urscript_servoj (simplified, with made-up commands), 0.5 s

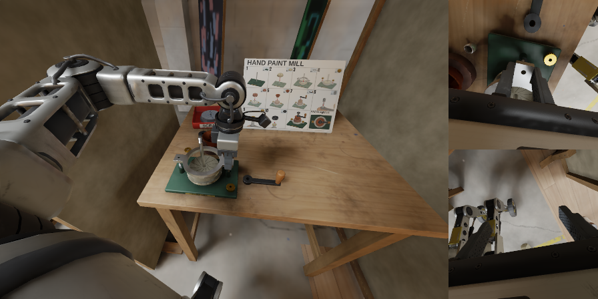R joints 18 130 -22 130 121 -67 20, 270 -380 156, 0 0 -100, 0 -100 0, 110. L joints 95 44 -94 113 -87 88 -3, 399 152 85, 0 0 -100, -95 -31 0, 28. Torso joints 370. Base. Head 25 42. Camera 116 35 409, 67 31 -67, 42 -91 0
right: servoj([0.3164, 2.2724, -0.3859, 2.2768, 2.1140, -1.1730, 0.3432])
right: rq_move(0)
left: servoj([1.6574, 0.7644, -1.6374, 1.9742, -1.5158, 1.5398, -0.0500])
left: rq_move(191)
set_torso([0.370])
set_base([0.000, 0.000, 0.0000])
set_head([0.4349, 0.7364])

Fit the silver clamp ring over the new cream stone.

right: servoj([0.3155, 2.2721, -0.3872, 2.2771, 2.1125, -1.1720, 0.3436])
left: servoj([1.6499, 0.7605, -1.6444, 1.9713, -1.5253, 1.5396, -0.0313])
left: rq_move(219)
set_base([0.000, 0.000, -0.0002])
set_head([0.4339, 0.7359])
